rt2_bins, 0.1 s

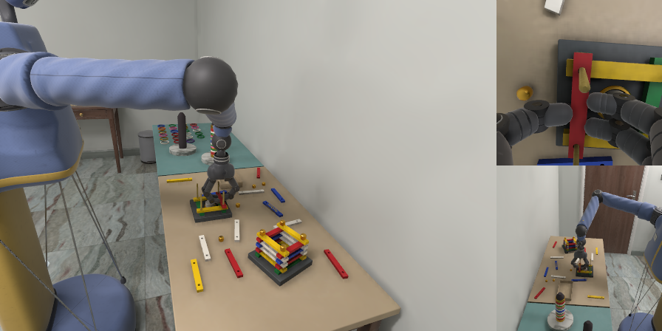R 676 -205 42, 0 1 -100, -100 7 0, 13, tips 0 -19 158, 15 17 160, -15 17 160. Base. Camera 355 -1170 644, 38 84 -40, 92 -39 5

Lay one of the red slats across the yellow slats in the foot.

0 128 128 128 128 128 128 229 128 126 128 128 130 128 128 130 128 128 128 128
